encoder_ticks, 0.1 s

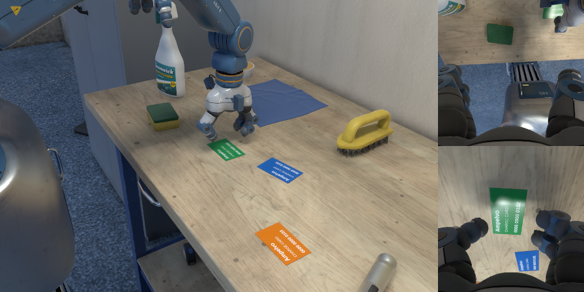R joints -20 66 -14 76 -9 45 21, 553 -36 46, -3 0 -100, 100 0 -3, 55, tips 0 -39 110, 15 38 112, -15 38 112. L joints -25 24 -14 99 -16 62 111, 460 120 293, 0 0 -100, 0 -100 0, 115, tips 0 72 116, 15 -71 117, -15 -71 117. Torso joints 297. Camera 120 -706 493, 44 73 -52, 85 -52 0
1825,2801,1894,2909,1940,2565,2286,55,0,-39,110,15,38,112,-15,38,112,1758,2326,1891,3179,1869,2756,3308,115,0,72,116,15,-71,117,-15,-71,117,297

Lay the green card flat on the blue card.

1837,2818,1893,2915,1938,2538,2282,55,0,-39,110,15,38,111,-15,38,111,1758,2326,1891,3179,1869,2756,3308,115,0,72,116,15,-71,117,-15,-71,117,297
